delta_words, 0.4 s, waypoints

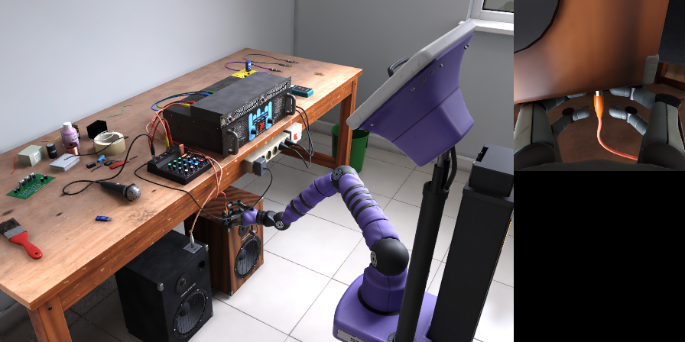R -150 1180 1651, -95 4 30, -30 -1 -95, 28, tips 18 -23 130, 18 22 130, -18 22 131, -18 -22 131. Camera 1613, -1 51 86, 100 1 0

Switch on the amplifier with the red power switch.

R right 27 up 4 near 8 tipnear 1 tipright 3 close 1t500500500i500500500m500500500r500500500
